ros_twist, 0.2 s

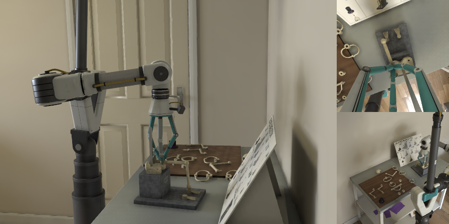R 523 -409 135, 0 0 -100, -74 -67 0, 0, tips 0 -4 199, 6 4 200, -5 3 199. Camera 897 -1583 485, -28 95 -16, 96 28 -3

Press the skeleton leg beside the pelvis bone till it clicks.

twist: {linear: {x: 0.000, y: 0.000, z: 0.000}, angular: {x: -0.01, y: 0.00, z: -0.29}}
gripper: {position: 0.000}
thumb: {thumb_x: 0.000, thumb_y: 0.000, thumb_z: 0.000}
index: {index_x: 0.000, index_y: 0.000, index_z: 0.000}
middle: {middle_x: 0.000, middle_y: 0.000, middle_z: 0.000}
